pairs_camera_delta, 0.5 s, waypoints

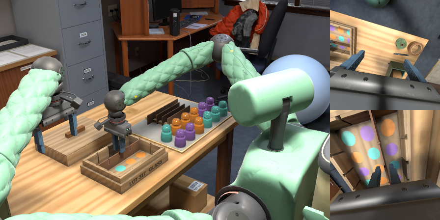R -185 155 1543, 2 90 43, -79 -25 55, 24. L -313 87 1114, 2 90 43, -58 36 -73, 110. Base. Camera 883, -2 -90 -43

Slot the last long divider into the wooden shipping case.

R: position x=+34 y=-80 z=+51 rotation rx=+0.0 ry=+0.1 rz=+0.0 | L: position x=+1 y=+0 z=+0
